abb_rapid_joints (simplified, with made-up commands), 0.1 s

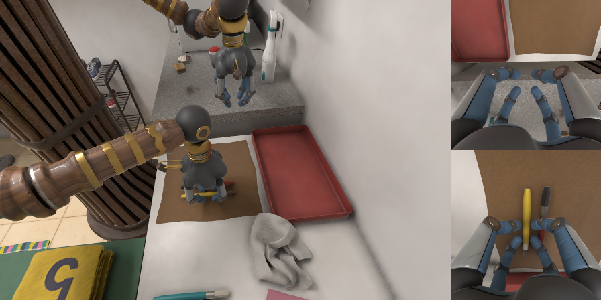R joints 43 58 -99 97 56 -85 -12, 639 -144 845, 1 0 -100, 36 93 0, 35, tips 0 -27 179, 28 0 179, 0 27 178, -27 0 179. L joints 39 49 -71 108 52 -115 122, 637 138 1010, 0 0 -100, -36 -93 0, 39, tips 0 30 179, 29 0 179, 0 -29 178, -30 0 179. Torso joints 450. Base. Camera 834 -444 1419, -26 62 -74, 94 33 -5
T_ROB_R: MoveAbsJ [43.4,57.7,-99.3,96.6,56.3,-85.5,-11.8], v10, fine, tool0;
T_ROB_R: g_MoveTo 34.5;
T_ROB_R: Set_thumb [0.0,-26.8,178.9];
T_ROB_R: Set_index [27.6,0.0,179.2];
T_ROB_R: Set_middle [0.0,27.3,178.5];
T_ROB_R: Set_ring [-27.3,0.5,178.9];
T_ROB_L: MoveAbsJ [38.6,48.8,-71.5,107.5,51.7,-115.2,122.1], v10, fine, tool0;
T_ROB_L: g_MoveTo 39.5;
T_ROB_L: Set_thumb [0.0,29.7,179.0];
T_ROB_L: Set_index [29.5,0.0,178.6];
T_ROB_L: Set_middle [0.0,-29.3,178.4];
T_ROB_L: Set_ring [-29.5,0.0,178.5];
Set_torso [450.1];
Set_base [0.0,0.0,0.0];

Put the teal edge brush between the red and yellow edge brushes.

T_ROB_R: MoveAbsJ [43.6,58.3,-98.6,97.6,56.8,-86.5,-11.5], v60, fine, tool0;
T_ROB_R: g_MoveTo 35.0;
T_ROB_R: Set_index [27.3,0.2,179.1];
T_ROB_R: Set_middle [0.2,27.4,178.5];
T_ROB_R: Set_ring [-27.2,0.5,178.9];
T_ROB_L: g_MoveTo 39.3;
T_ROB_L: Set_thumb [0.0,29.3,178.4];
T_ROB_L: Set_index [29.8,0.0,178.4];
T_ROB_L: Set_middle [0.0,-29.7,178.5];
T_ROB_L: Set_ring [-29.8,0.0,178.3];
